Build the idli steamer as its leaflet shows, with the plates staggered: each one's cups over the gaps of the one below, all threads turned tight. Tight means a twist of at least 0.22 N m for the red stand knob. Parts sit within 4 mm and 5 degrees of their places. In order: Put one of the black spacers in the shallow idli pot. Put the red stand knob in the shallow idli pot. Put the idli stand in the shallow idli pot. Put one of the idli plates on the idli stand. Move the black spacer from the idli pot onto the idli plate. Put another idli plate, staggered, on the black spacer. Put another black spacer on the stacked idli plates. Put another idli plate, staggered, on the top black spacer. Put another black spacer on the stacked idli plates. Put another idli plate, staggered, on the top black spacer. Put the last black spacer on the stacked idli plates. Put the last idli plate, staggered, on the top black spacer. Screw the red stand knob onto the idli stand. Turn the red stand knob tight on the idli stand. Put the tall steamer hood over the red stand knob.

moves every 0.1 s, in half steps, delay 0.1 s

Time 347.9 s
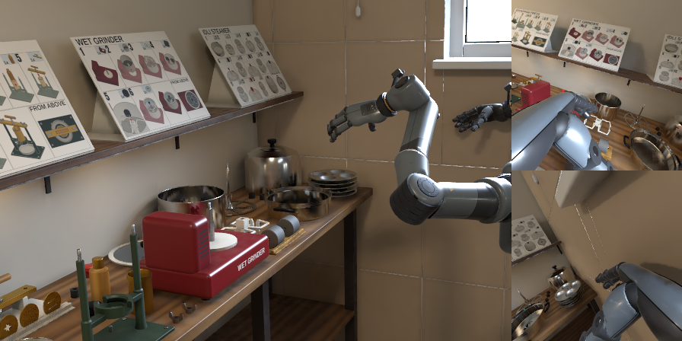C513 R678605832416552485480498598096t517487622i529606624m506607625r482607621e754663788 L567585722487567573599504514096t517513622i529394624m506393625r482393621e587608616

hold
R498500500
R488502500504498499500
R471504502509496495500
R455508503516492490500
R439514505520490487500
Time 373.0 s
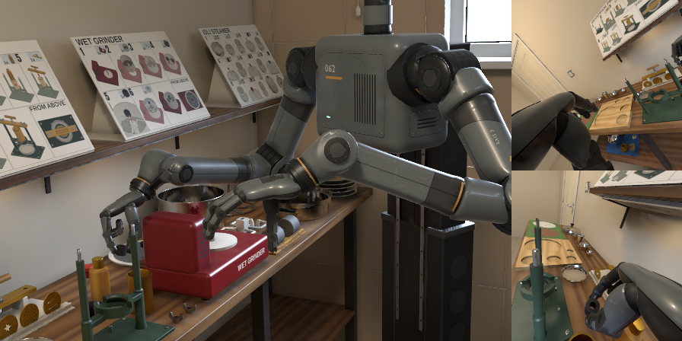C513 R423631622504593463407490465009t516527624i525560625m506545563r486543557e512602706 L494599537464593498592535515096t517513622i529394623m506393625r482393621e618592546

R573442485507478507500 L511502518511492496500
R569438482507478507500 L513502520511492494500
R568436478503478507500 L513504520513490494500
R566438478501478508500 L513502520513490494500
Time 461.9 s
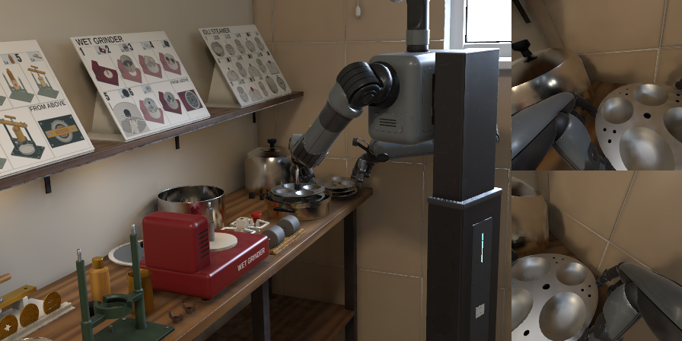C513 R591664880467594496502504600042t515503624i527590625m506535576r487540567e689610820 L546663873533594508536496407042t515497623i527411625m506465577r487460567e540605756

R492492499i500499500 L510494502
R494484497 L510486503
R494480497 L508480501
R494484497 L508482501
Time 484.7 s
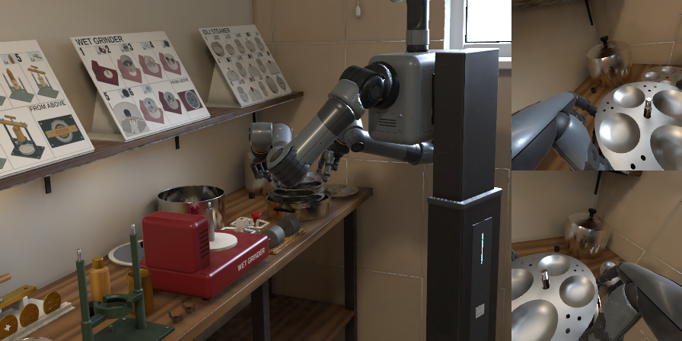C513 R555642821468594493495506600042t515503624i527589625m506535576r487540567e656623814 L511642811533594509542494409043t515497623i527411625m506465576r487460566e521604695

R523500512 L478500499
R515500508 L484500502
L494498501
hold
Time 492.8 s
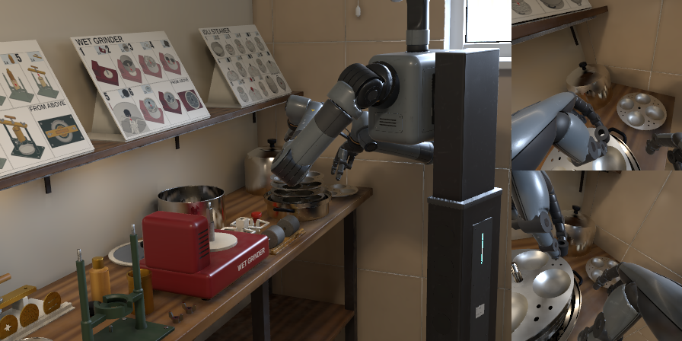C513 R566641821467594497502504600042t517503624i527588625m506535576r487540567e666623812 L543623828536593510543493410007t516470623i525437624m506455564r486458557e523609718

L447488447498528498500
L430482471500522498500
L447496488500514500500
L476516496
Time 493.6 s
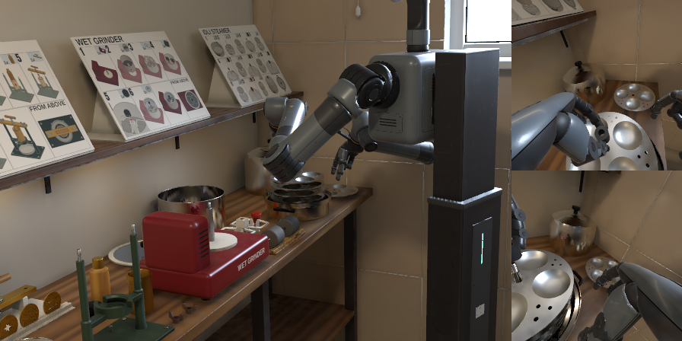C513 R566641821467594497502504600042t517503624i527588625m506535576r487540567e666623812 L531623818537593502525492403008t516470623i525436625m506455563r486458557e517603706

Lm500501504r500501503
L500506500498500498500
L498512500496500497500
L498514500
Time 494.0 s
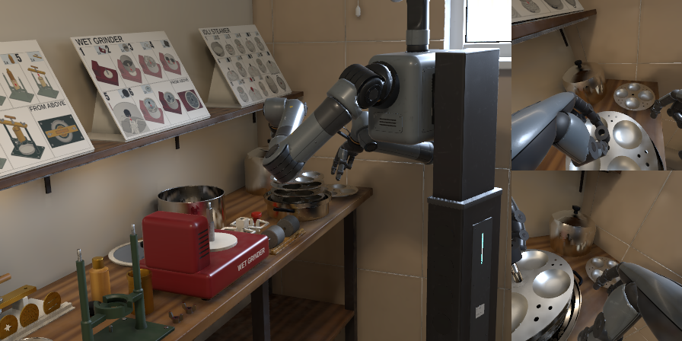C513 R566641821467594497502504600042t517503624i527588625m506535576r487540567e666623812 L530624817538593502525491404008t517470623i525436625m506456567r487459560e518603706

L498516500498500500500
L500520500
L500522500
L500528498
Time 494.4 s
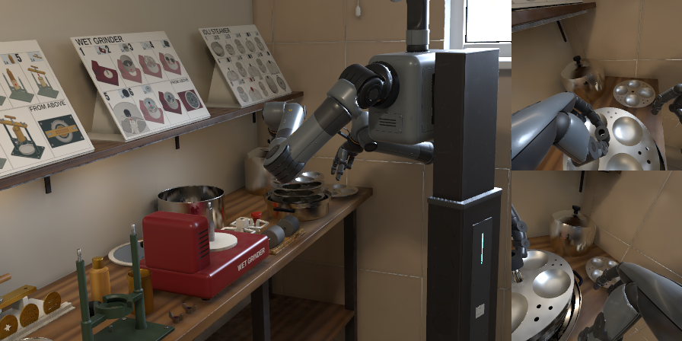C513 R566641821467594497502504600042t517503624i527588625m506535576r487540567e666623812 L530628818538592500525490404008t517470623i525436625m506456567r487459560e518604706

L500538498
L500534500
L500524500
L500512500
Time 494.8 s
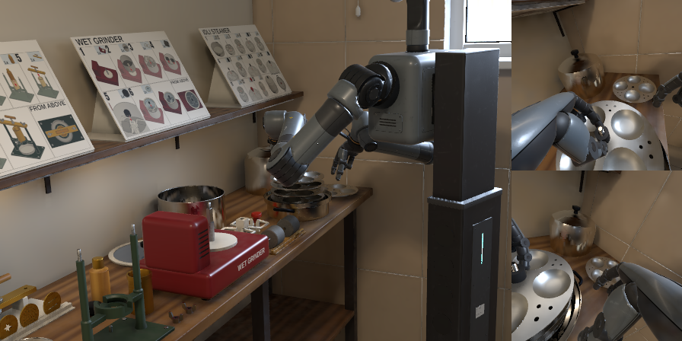C513 R566641821467594497502504600042t517503624i527588625m506535576r487540567e666623812 L530635817538592500525490404008t517470623i525436625m506456567r487459560e520606705

L500504500
hold
hold
R506504511 Lt501497500i500503500m500500501
R514510528 Lt500499500i500501500m500500501
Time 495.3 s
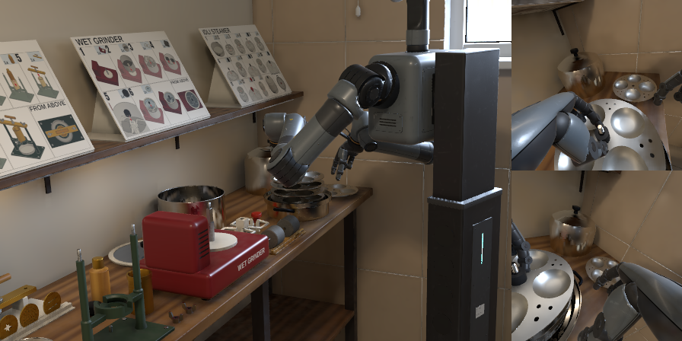C513 R566641821467594497502504600042t517503624i527588625m506535576r487540567e666623812 L530636817538592500525490404008t517470623i525436625m506456567r487459560e520606705

R524520554 L500498500t500501500i500499500m500500499
R535528576 L498494500t500502500i500498500m500500499
R545534592e565468526 L490486498t500502500i500498500
R547538600e564462528 L486474500t500504500i500497500m500500501
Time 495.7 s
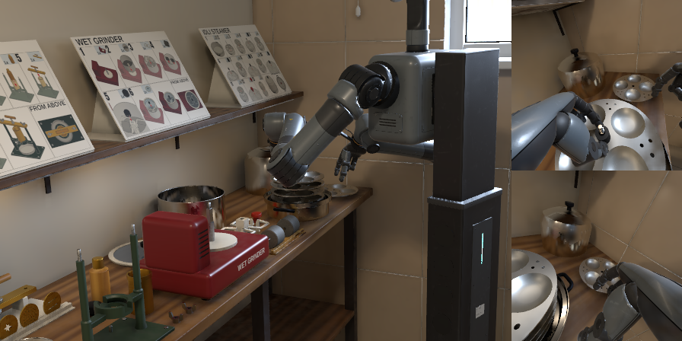C513 R571645832467594496502505600042t517503624i527588625m506535576r487540567e675620814 L530636817538592500525490404010t517472624i525434625m506456567r487459560e520606705

R547540602502500500500e559460523 L489458519500500502500t500509500i501492500m500500504r500501503
R549538603e552462520 L495446546499498504500t500514500i501487500m500500506r500501505
R549538605e544464519 L510448580499496504500t500517500i502483500r500501505
R549540605e534468517 L528464606501496506500t500517500i501484500m500500504r500500504
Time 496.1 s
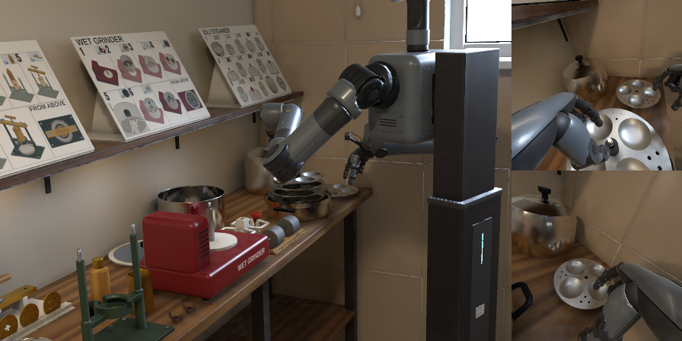C513 R582654854467595497502504600042t517503624i527588625m506535576r487540567e687611820 L527627822537593501526491404021t517480624i526427625m506456571r487459562e517604710

R546536598e524472516 L535500613503496509500
R540532585e516478515 L536540607503494509500
R527522559 L532570592503494509500
R517512535 L528590579503494509500
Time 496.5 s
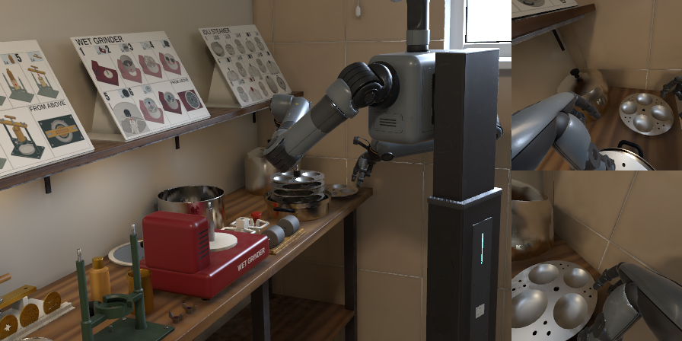C513 R592662876467594496502505600042t517503624i527588625m506535576r487540567e693605824 L534627845532595502529492405045t517496624i527411625m506456574r487459566e519602733

R508506515 L525600573503494507500
L526604569503494507500
L524598564503496509500
L521588558503496509500
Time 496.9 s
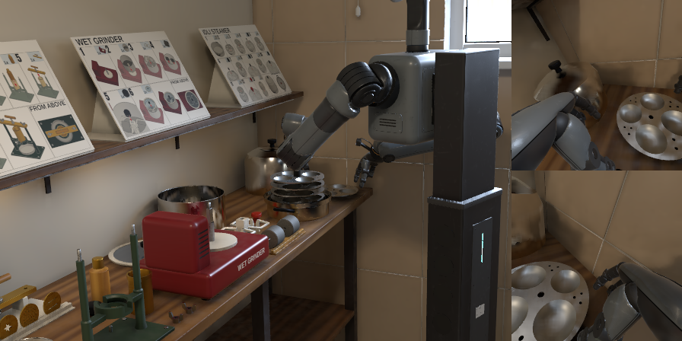C513 R594664880467594497502504600042t517503624i527588625m506535576r487540567e693604825 L539647862528596504534494406046t517497624i527411625m506456574r487459566e529605747

L516566541
L510542524504498503500
L502520510
hold
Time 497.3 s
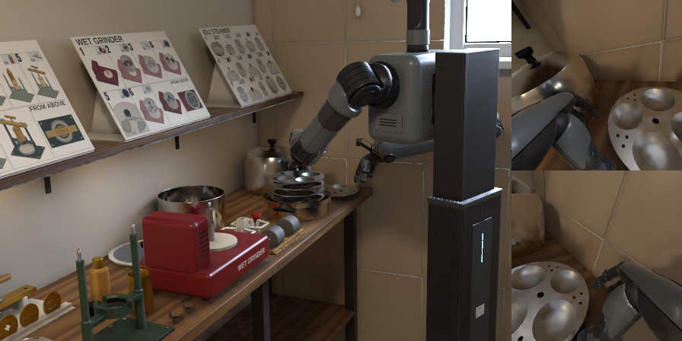C513 R594664880467594497502504600042t517503624i527588625m506535576r487540567e693604824 L543661872524597505535496407046t517497624i527411625m506456574r487459566e538604757

hold
hold
Lm500503499
hold
hold
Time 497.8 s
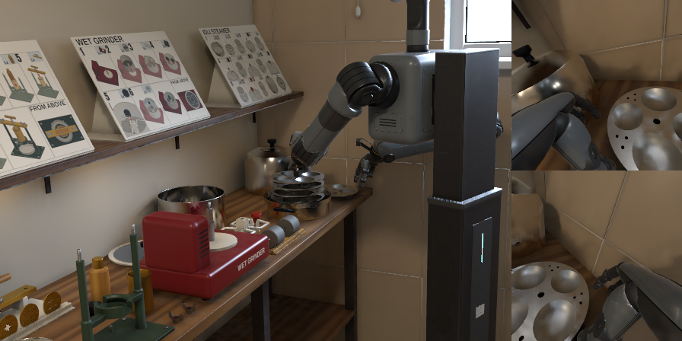C513 R594664880467594497502504600042t517503624i527588625m506535576r487540567e693604824 L543662872524597506536497407046t517497624i527411625m506457574r487459566e539604757

Lm500503499
hold
Lm500503499
Lm500502500
hold
Lm500501501
Lm500501501
Lm500501501
Lm500501501
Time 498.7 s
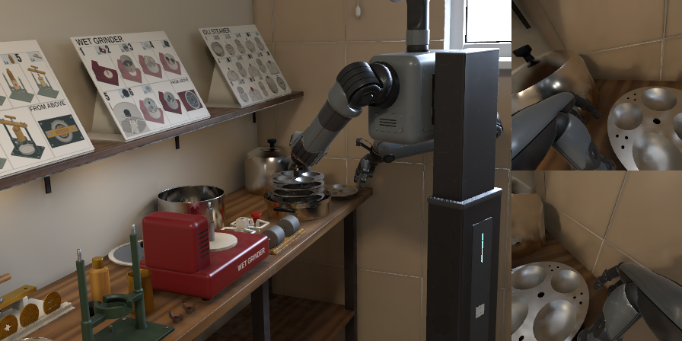C513 R594664880467594497502504600042t517503624i527588625m506535576r487540567e693604824 L543662872524597506536497407043t517497624i527411625m506464574r487459566e539604757

Lm500501501
R502508498 L502508498m500501501
R504516499 L505518497m500501502
R502524498 L507526497
R498528498 L508528499
R494522497 L508524499
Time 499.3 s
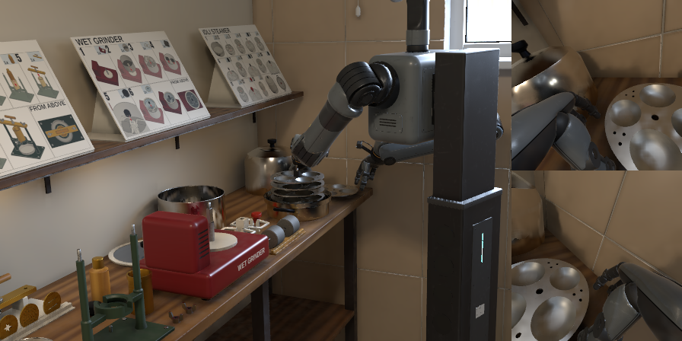C513 R595667880467595497502504600042t517503624i527588625m506535576r487540567e693605823 L544666872524597506536497407042t517497624i527411625m506465576r487459566e540605757

R490512498 L510514502
R484506498 L516506502
R482502497 L520504503
R484500498 L516502504
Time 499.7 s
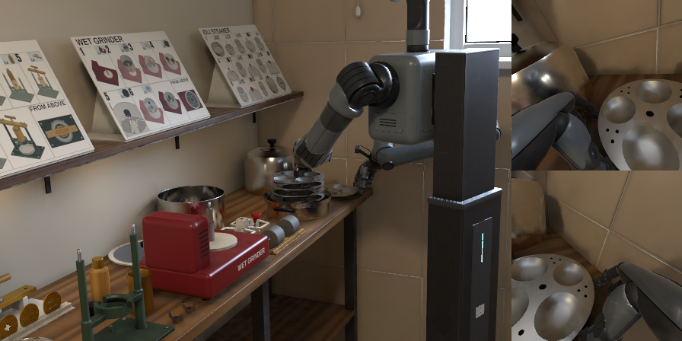C513 R593671880467594497502504600042t517503624i527588625m506535576r487540567e691607823 L546669872524597506536497407042t516497624i527411625m506465577r487459566e543606758

R486500498t502500500 L514502504t503500500i500501500
R488498498 L514500504
R490494497t504501500 L512496502
R490486497i499498500 L512488502
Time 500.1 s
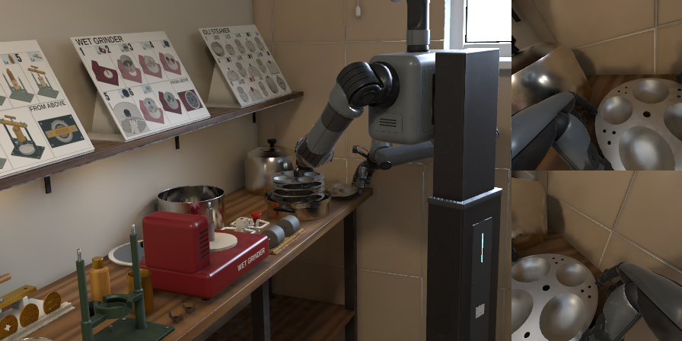C513 R591670880468595497502504600043t514502623i527589625m506535576r487540567e689608823 L547669873523597506536497407043t514497623i528410625m506465577r487459566e543606758

R490480497i499497500e503492509 L512480504
R492484497 L512482504i499503500
Li499503500
R490496497 Li499503500
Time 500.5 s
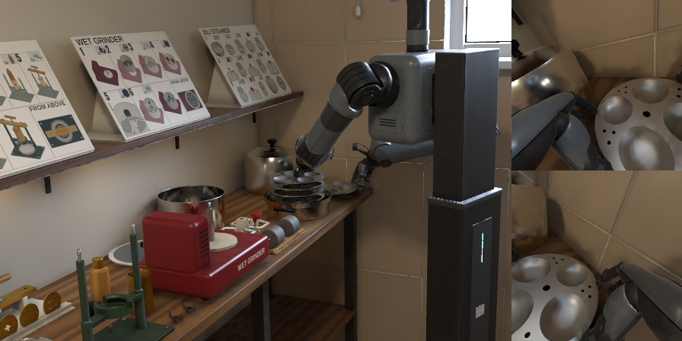C513 R591668880468595497503504600043t514503623i527589625m506535576r487540567e690606825 L547667873523597506536497407043t514497623i528410625m506465577r487459566e542606758

hold
R490494497 L510496502
R489486492 L509488497
R486474488500498502500 L507476491
R479454479 L501456482502498498500e473504476
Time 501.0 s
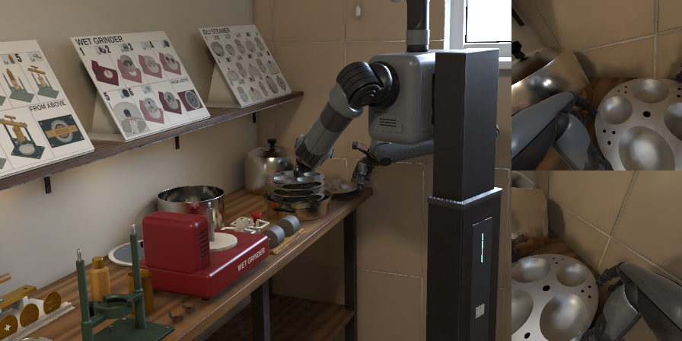C513 R591666879468595497502504600043t514502623i527589625m506535576r487540567e690606825 L547665872523597506536497407043t514497623i527410625m506465577r487459566e542606757

R472434469500496502500 L494434473e460500468
R467414463500494502500 L489414464500498498500e451494462
R464402456 L486402457500496498500e452492460
R463398450500494500500 L485398451500496498500e455492461
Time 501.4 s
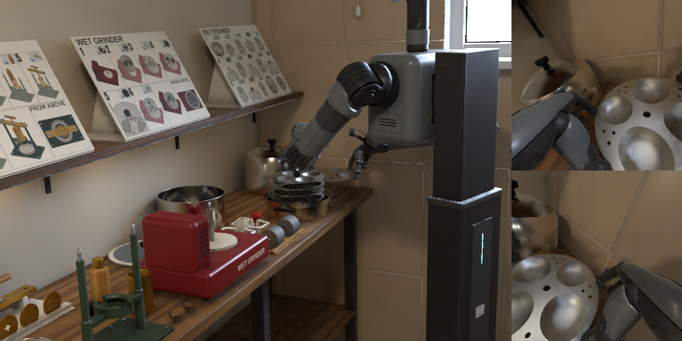C513 R587651873468595496500504600043t513502623i527589625m506535576r487540567e691605826 L543650865523597507539498408043t513497623i527410625m506465577r487459566e533606750

R460400447500494500500 L482400447500496498500e460490459
R453410436500494502500 L475412437498496498500
R447424425500494502500 L467426424498496498500
R440446414500494500500 L461446413500496498500
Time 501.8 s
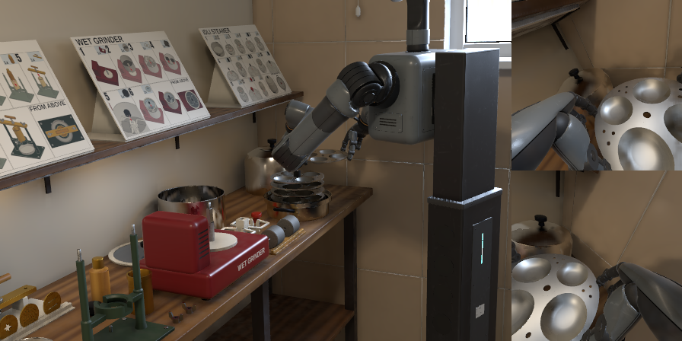C513 R579632862468594495497504600043t513502623i527589625m506535576r487540567e685605830 L536631852522597508542498409043t512497623i527410625m506465577r487459566e524604739

R434464405500494500500e419526514 L454464406500496498500
R432478401498494502500e414526509 L452480402498496498500
R432486403498494502500 L453488400
R434490405500494500500 L454492402498498498500
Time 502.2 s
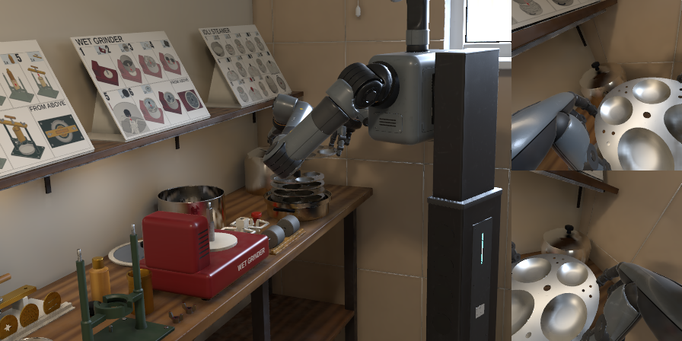C513 R566625842468595494493504600043t513502623i527589625m506535576r487540567e670610833 L524624831522597509546498411043t512497623i527410625m506465577r487459566e518604720

R437492407500494500500 L458492406498496498500
R447502423 L467502422
R460514441498496502500e453508487 L478514444500498500500
R475520466 L492520470
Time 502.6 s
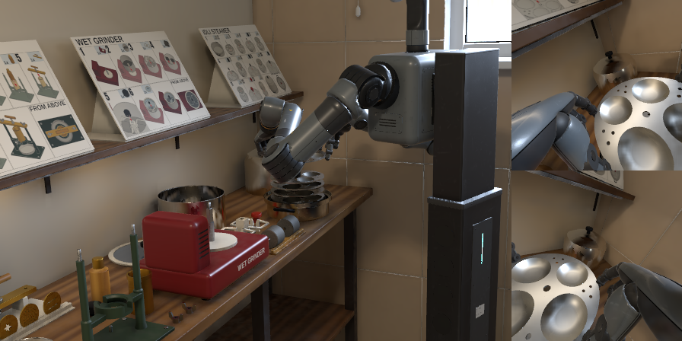C513 R555625825469595494490503599043t512502623i527589625m506535576r487540567e652615830 L513624812522597509548497412043t512497623i528410625m506465577r487459566e517602700

R488522486 L503522492
R493514495 L510514502
hold
hold
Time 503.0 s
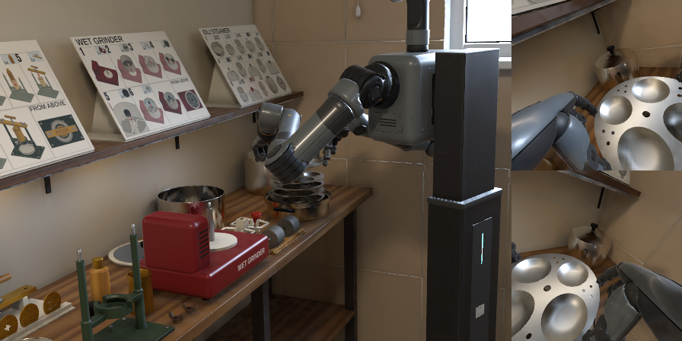C513 R553628822468595493489504599043t512502623i527589625m506535576r487540567e650616828 L512628809522597509548497413043t512497623i528410625m506465577r487459566e519602695

hold
R494506497495500503500 L510502503496502499500
R494512499491500505500 L509504505490500500500
R494514499491500503500 L511506506492500501500
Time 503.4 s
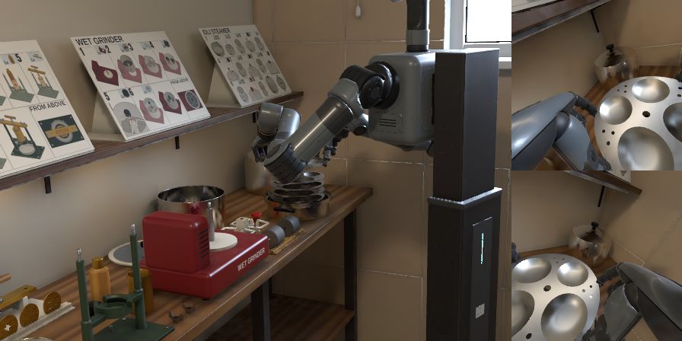C513 R553629822468594491489506599043t512502623i527589625m506535576r487540567e651616828 L511629809521597507548495413043t512497623i528410625m506465577r487459566e518602696

R494514499494498501500 L511510506494500499500
R494514497496498501500 L512514504
R495514495 L510514502500502500500
R495514495500500502500 L510514502
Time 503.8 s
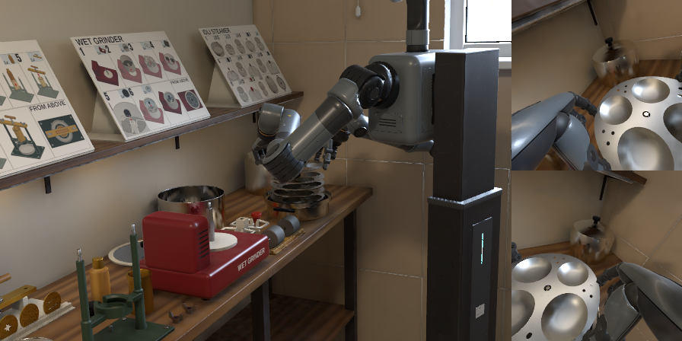C513 R553633822467594486489510599043t512502623i527589625m506535576r487540567e653617827 L512631809521598503549492413043t512497623i528410625m506465577r487459566e518602698

R494514497 L512514504
R494512497 L512514504
R494510497 L510512503
R500506498 L504506501
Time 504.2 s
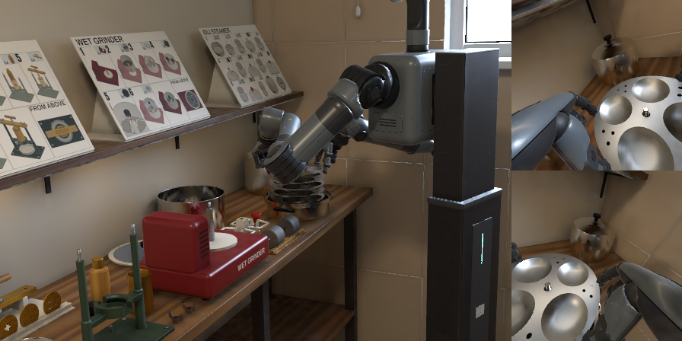C513 R553636822467593487489510599043t512502623i527589625m506535576r487540567e655617827 L512634809520598503548492413043t512497623i528410625m506465577r487459566e519602697

R508502501 L498502498
R515500506e519494507 L486500496
R519498511e523492510 L478498497
R515500510 L484498500
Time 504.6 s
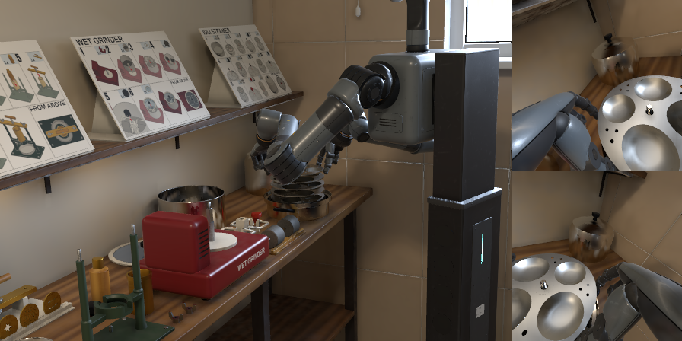C513 R555636823467593487488510599042t517503623i527587625m506535576r487540567e657617827 L509635809521598503548493413042t517497623i527412625m506465577r487459566e519602697

L494500501
hold
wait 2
Lt500501500i500497500m500499504
Lt500506500i501491501m500495521
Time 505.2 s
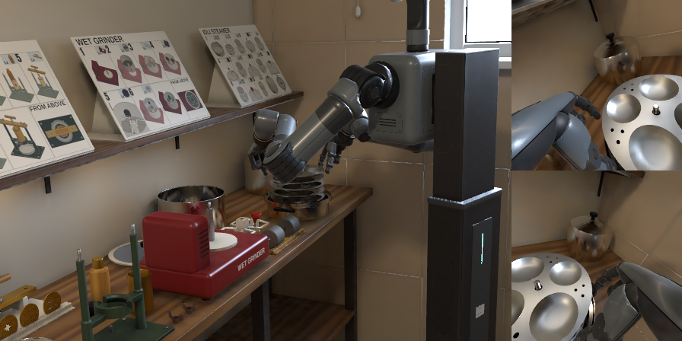C513 R557636824467593486488510599041t518503623i527587625m506535576r487540567e660616828 L508635809521598503548492413041t518497624i527413625m506465577r487459566e518602697

Lt499512499i501488500m500468541
Lt499514498i501485498m500438542
Lm500442528
Lt500506499m500461508
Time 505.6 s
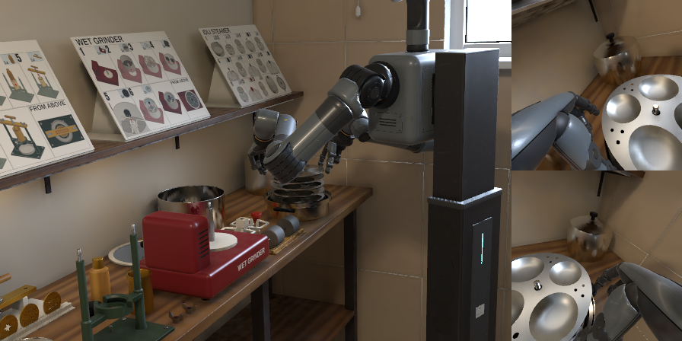C513 R557636824467593487489510599041t518503623i527587625m506535576r487540567e660616828 L508635809521598503548492413071t517507623i528400625m506439617r487459566e518602697

Lm500479500
Lm500489499
hold
R504494501 L498496498t500496501i499509501m500506499
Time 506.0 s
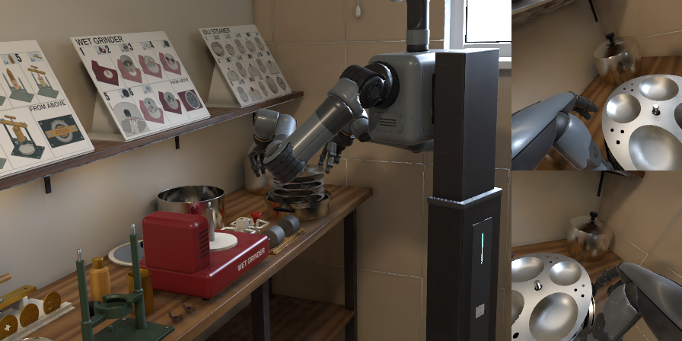C513 R557636824467593487489510599041t518503623i527587625m506535576r487540567e660616828 L508635809521598503548492413096t517513622i529394623m506395625r487459566e518602697

R512484504500500502500 L492488497t500490502i499514502m500511500
R518478513499494508500 L485494490500498502500t500489502i499515501m500512500
R522476530498480524500 L481518479499498508500t500487501i499512500m500512500
R524476538497472534500 L476548470496496514500t500489500i499510500m500512500
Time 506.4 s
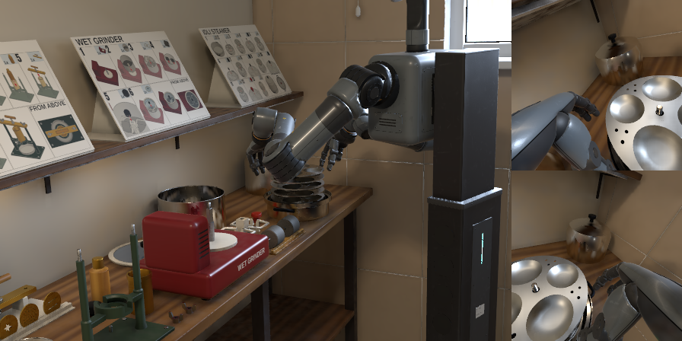C513 R559634825465592485486510599041t518503623i527587625m506535576r487540567e663615828 L506633808520598503549493413083t517505624i528407625m506403625r487459566e518601696

R521482532497476530500 L473570464495494517500t500490500i500504500m500512500
R511488520499484520500 L474580462495494519500t500491500i500505500m500505500
L475578464497496518500t500496500i500503500m500504500
L478564470498496514500t500497500
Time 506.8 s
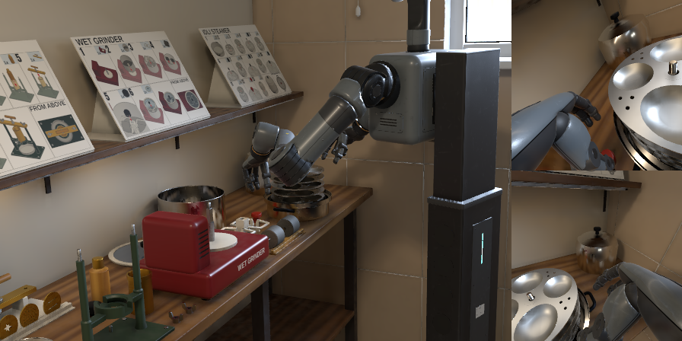C513 R562630832450583477468508595041t518503623i527587625m506535576r487540567e682608829 L500647801508600501553496415060t517492624i527416625m506416625r487459566e522603690

R500500500500500502500 L487542480498498510500t500501500i500500499m500501500
L495522491499498506500t500496500i500502500m500503500e503500494
L500508498t500499500i500499500m500501500e498498498
Re499496506 Lt500496499i500502500m500502499
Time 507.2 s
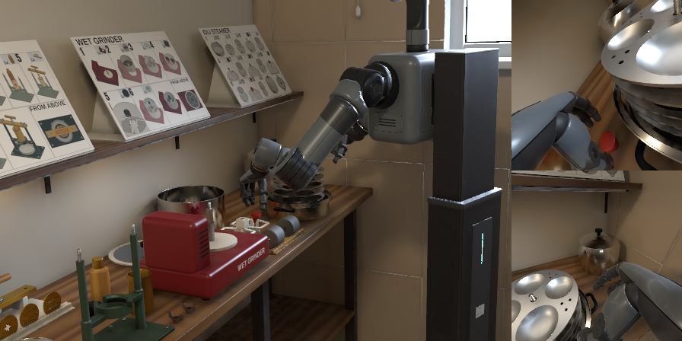C513 R562629832449583476467507594041t518503623i527587625m506535576r487540567e684607829 L497657796501600500555499416055t517490624i527418624m506418625r487459566e525604687

L498500500t500500499i500499500m500499500
hold
Li500499500
Lt500498500i500502500m500502500
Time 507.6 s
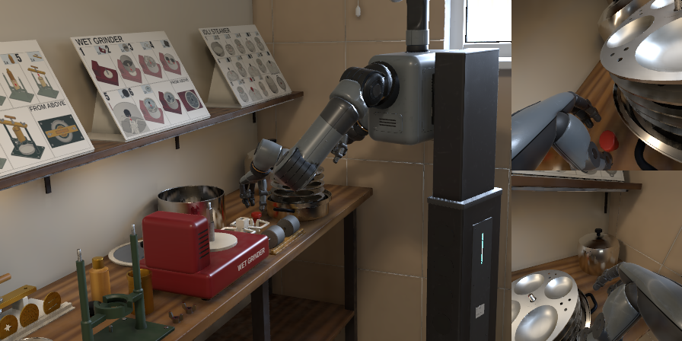C513 R562629832449583476468507594041t518503623i527587625m506535576r487540567e684607830 L496658796501600500555499416053t517488623i527418625m506418625r487459566e525604687

R500500500 L502510500t500494501i500505500m500505500
L500526500
L500534502i500505500m500505500
L502532502t500496500i500505500m500505500
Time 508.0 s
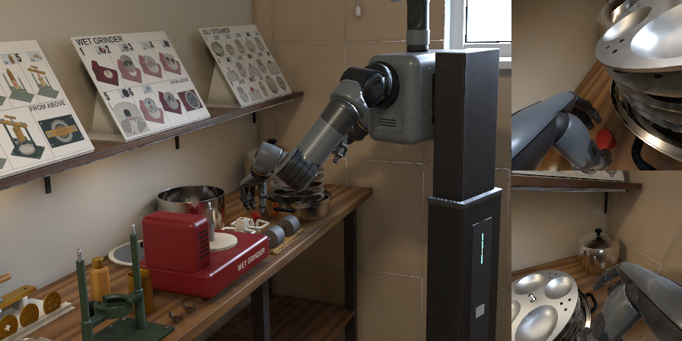C513 R562629832449582476468507594041t518503623i527587625m506535576r487540567e684607830 L496661796501600500555499416044t517483624i526422625m506423625r487459566e526605687

L502522500t500496500i500505500m500505500
Lt500496500i500505500m500505500
Lt500495500i500505500m500505500
Lt500495500i500505500m500505500
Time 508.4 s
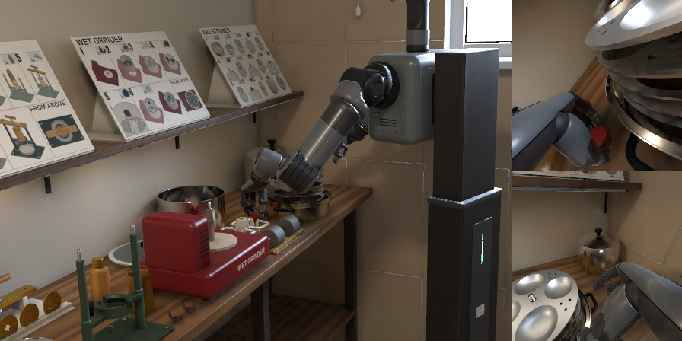C513 R562629832449582476468507594041t518503623i527587625m506535576r487540567e684607830 L497665796501600500555500416034t517479624i526428625m506429625r487459566e527607688

Lt500495500i500505500m500505500
Lt500500499i500500499m500505500
Lt500495498i500502499m500501499
L500500500t501490498i500503499m500502499r500500498
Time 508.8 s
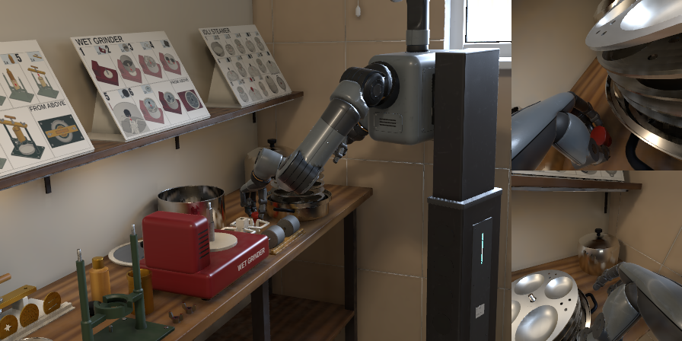C513 R562629832449582476468507594041t518503623i527587625m506535576r487540567e684607830 L497665796501600500555500416030t517478624i526430624m506433625r487459566e527607688

Lt501488498i500504500r500500497
Lt500492499m500503499
L500494500m500504498r500500497
L500486500i500505499r500500497
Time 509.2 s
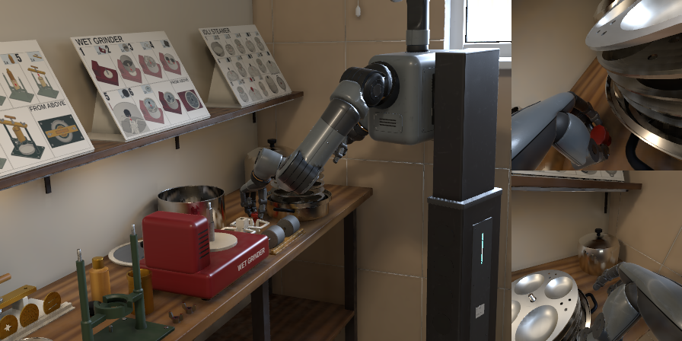C513 R562629832449582476468507594041t518503623i527587625m506535576r487540567e684607830 L497665796501600500555500416029t517476623i526430625m506431625r487459563e527607688

L500488500t501492499
Lm500504499r500500497
Lt501491498
Lr500499497
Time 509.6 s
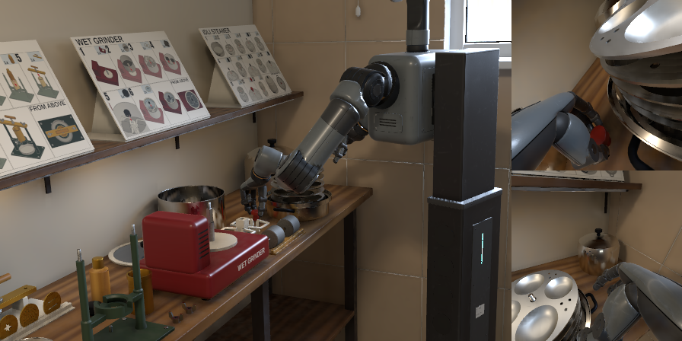C513 R562629832449582476468507594041t518503623i527587625m506535576r487540567e684607830 L497663796501600500555500416029t517476624i526431625m506432624r487459560e527606687

L500498500
L500488500i500505499r500499498
L500472502500502500500r500499498
L497444504500508500500
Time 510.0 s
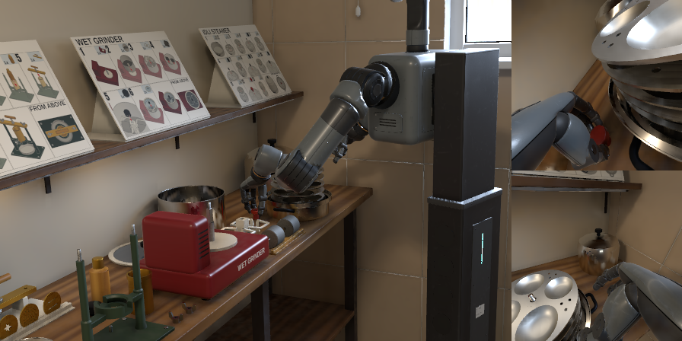C513 R562629832449582476468507594041t518503623i527587625m506535576r487540567e684607830 L497661796501600500555500416028t517476623i526430625m506432625r487458557e526606687

L495416507500514500500
L492396511500522500500t501490498i500506499m500505498r500499500
L494384515500530500500
L511384522498536500500
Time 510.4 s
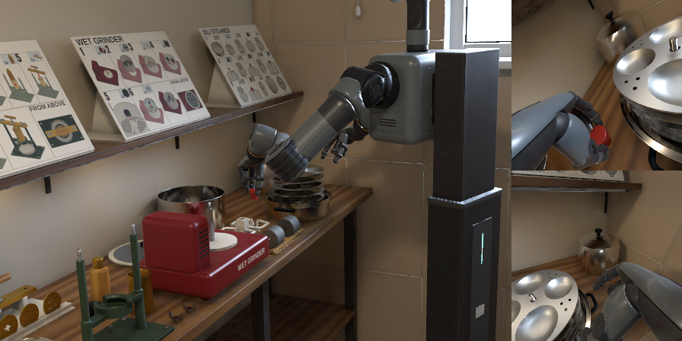C513 R562629832449582476468507594041t518503623i527587625m506535576r487540567e684607830 L495642798500600500543500410028t517476623i526431625m506432624r486457556e520599686

L538392532498540500500
L566414543500540498500
L590438548500538498500
L604456550500536498500
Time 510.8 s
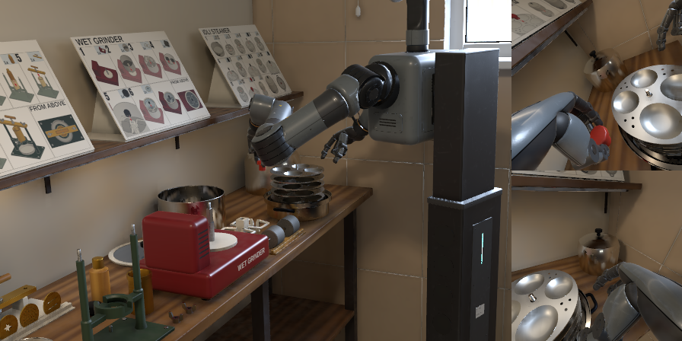C513 R562629832449582476468507594041t518503623i527587625m506535576r487540567e684607830 L506621805500600500515500401028t517476623i526431625m506432624r486457556e511589691

L607466551500534500500
L596478545500530500500
L579488538500524498500
L551504524500514498500
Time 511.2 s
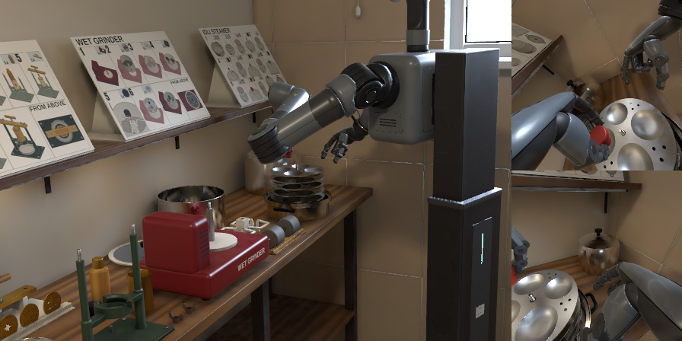C513 R562629832449582476468507594041t518503623i527587625m506535576r487540567e684607830 L528615815500600499491499400028t517476623i526431625m506432624r486457556e508590705

L519522509
L502522500
hold
hold
